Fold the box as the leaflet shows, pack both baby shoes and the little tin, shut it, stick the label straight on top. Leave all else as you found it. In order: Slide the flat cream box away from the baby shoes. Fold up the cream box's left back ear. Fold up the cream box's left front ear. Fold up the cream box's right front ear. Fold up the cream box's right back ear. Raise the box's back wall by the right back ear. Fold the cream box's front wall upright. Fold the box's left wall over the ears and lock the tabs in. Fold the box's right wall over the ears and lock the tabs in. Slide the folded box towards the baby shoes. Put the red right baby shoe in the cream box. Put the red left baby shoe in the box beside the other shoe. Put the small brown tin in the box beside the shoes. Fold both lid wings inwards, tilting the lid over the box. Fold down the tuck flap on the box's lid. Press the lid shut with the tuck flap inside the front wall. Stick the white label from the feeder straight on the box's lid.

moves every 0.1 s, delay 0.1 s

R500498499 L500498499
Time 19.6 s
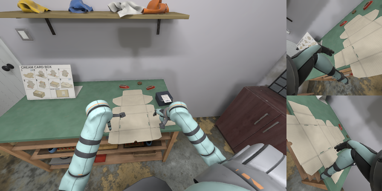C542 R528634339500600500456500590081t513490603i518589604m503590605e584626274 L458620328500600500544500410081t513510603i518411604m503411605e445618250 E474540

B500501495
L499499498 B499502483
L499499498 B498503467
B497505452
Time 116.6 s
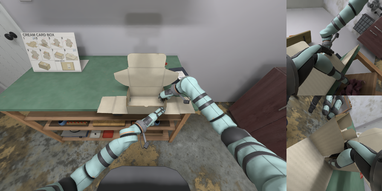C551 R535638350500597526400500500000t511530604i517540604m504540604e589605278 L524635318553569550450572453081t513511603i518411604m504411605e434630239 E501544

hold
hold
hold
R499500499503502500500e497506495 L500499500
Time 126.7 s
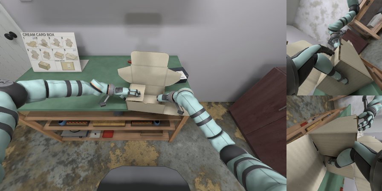C551 R532638352508582557401500515000t512530604i518541604m504539604e588616264 L486625345551584518414551502081t513511603i517416605m504410605e404561294 E501544

Li500505502
Li500506502
hold
hold
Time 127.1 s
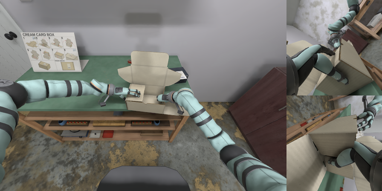C551 R532638352508582557401500515000t512530605i518542604m504540604e588616264 L486625345551584518414551502081t513511603i518420606m504410605e404561294 E501544

Li499503500
Li499501500
hold
Lt500499501m500502500
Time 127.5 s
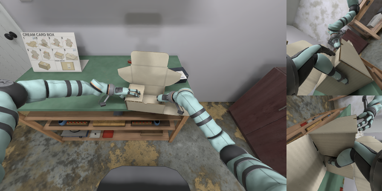C551 R532638352508582557401500515000t512530605i518542604m504540604e588616264 L486625345551584518414551502081t513511603i517421607m504410605e404561294 E501544

L504503501499501504500t500495502i500497500m500505500
L508508504498502509500i501496499
L507508504498503511500t500494501i501496499m500505500
L504506501497504510500t499500500i500496499m500505500
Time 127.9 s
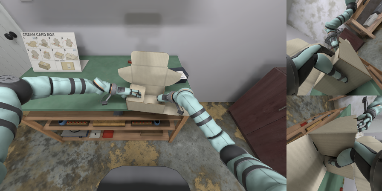C551 R532638352508582557401500515000t512530605i518542604m504540604e588616265 L488627346544588515410544503080t513508604i518417606m504414605e408559296 E501544

L502506500497504509500m500505500
L501506499498504509500m500505500
L500504499498504508500t500495501i500499500m499500500
L500503499498504507500t500490502i500504501m500501500
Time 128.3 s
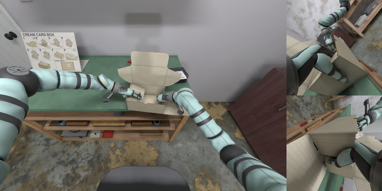C551 R532638352508582557401500515000t512530605i518542604m504540604e588616264 L488630346533594509406532507079t512508604i517413605m504419605e414554300 E501544

L499503499497504506500m500501500
L499503498498504505500i500504501m500502500
L499503499499503505500m500503501
L499503499500501505500m501504500
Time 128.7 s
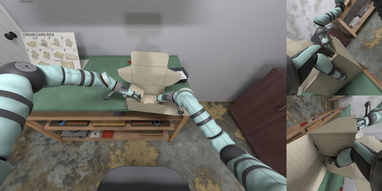C551 R532638352508582557401500515000t512530605i518542604m504540604e588616264 L487632345524597504404523512070t512501605i517417606m503420605e420551302 E501544

L498503499500500505500t501497500
L498502499500500505500i500502500
L498502500501500505500t500497500m500501500
L498502500501500505500t500497500i500502500m500502500
